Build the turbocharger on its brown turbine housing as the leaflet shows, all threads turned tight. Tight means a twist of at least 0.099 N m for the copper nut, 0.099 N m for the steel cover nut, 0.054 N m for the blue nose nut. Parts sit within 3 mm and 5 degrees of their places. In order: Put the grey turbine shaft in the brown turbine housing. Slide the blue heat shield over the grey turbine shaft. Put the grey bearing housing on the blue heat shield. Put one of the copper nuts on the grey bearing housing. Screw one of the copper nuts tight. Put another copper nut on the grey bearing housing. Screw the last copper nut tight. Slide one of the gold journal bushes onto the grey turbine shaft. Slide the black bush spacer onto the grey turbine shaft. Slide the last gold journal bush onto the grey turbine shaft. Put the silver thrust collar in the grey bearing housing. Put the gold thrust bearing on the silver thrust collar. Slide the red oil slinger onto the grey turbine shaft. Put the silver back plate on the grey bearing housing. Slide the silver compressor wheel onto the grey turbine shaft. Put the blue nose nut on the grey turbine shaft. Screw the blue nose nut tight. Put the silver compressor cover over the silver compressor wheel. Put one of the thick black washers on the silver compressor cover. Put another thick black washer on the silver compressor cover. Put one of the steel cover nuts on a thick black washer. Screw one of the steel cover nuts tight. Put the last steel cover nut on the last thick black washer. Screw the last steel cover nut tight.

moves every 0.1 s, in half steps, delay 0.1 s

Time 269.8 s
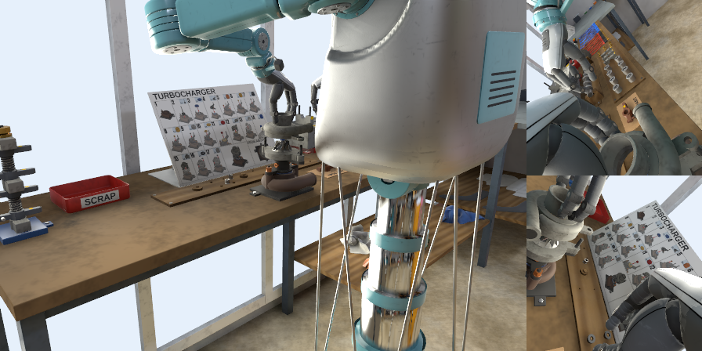C518 R544551579500600500400500505010t515529625i515564625m506543574e637521570 L510548537500600500436500423042t516482624i523424626m506425625e455492459

hold
L502502502498504498500
L502506502495506495500
L502512502
L500518502
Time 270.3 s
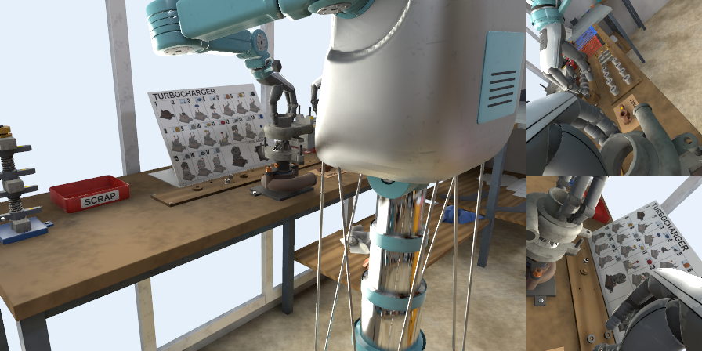C518 R544551579500600500400500505010t515529625i515564625m506543574e637521570 L510549537502600498434500424042t516482624i523424626m506425625e455493460

L500520500
L500518498
L500522500t502462487m500518495
L500528500
L500524500
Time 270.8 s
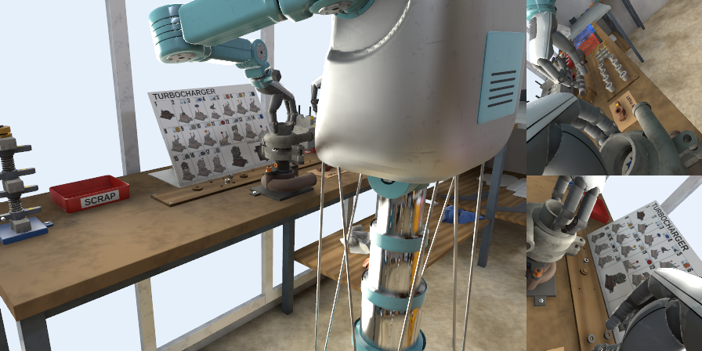C518 R544551579500600500400500505010t515529625i515564625m506543574e637521570 L510556537503600498435500424042t516482624i523424626m506425625e456496460

L500518500
L500508500
hold
hold
Rt501496500i500504500 L500502500t500480496i499511498m501510498
Lt501500500i500501500m500501500
